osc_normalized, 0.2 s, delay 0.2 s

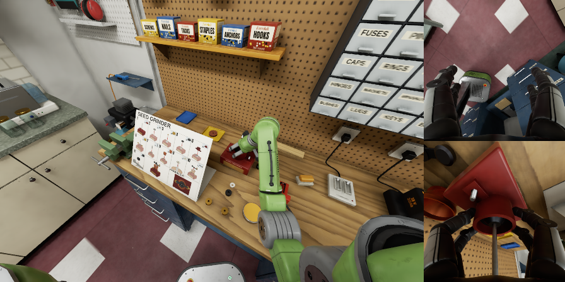R 584 -198 95, 42 15 -90, -35 94 0, 61, tips 19 -38 146, 18 38 146, -18 37 146, -18 -38 146. L 180 668 99, 0 0 -100, 99 15 0, 126, tips 18 74 147, 18 -74 147, -18 -74 147, -18 74 147. Base. Head -6 44. Camera 114 -7 643, 71 -7 -70, -10 -99 0

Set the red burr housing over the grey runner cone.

[0.002, 0.001, -0.005, 0.000, 0.000, 0.000, 0.02, 0.002, -0.113, 0.018, 0.000, 0.169, 0.036, 0.000, 0.168, 0.037, 0.000, -0.171, 0.037, 0.000, 0.000, 0.000, 0.000, 0.000, 0.000, -1.00, 0.000, 0.000, 0.000, 0.000, 0.000, 0.000, 0.000, 0.000, 0.000, 0.000, 0.000, 0.000, 0.000, 0.000, 0.000, 0.000, 0.000]
